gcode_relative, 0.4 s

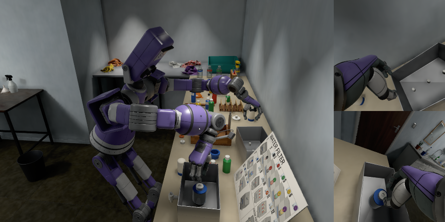R 499 -261 188, 0 0 -100, -30 -95 0, 27, tips 15 27 123, 24 68 124, 6 69 124, -10 40 65. L 630 323 183, -1 0 -100, -94 -35 1, 45, tips 15 -17 124, 24 -76 125, 6 -77 125, -10 -40 66. Base. Camera 689 -962 818, -38 82 -43, 92 40 -4

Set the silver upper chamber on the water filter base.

T1 G91 G1 X25.6 Y75.6 Z13.2 A0.1 B-0.1 C24.9 S14.2
T1 M100 (thumb) 0.4 17.6 -3.4
T1 M100 (index) -0.9 -8.2 -1.5
T1 M100 (middle) -0.2 -9.2 -1.7
T1 M100 (ring) 0.5 0.2 -2.3
T2 G91 G1 X64.4 Y-5.9 Z-17.6 A0.1 B-0.2 C-0.4 S31.4
T2 M100 (thumb) 0.1 -3.1 0.1
T2 M100 (index) 0.0 3.4 0.1
T2 M100 (middle) 0.0 4.6 0.1
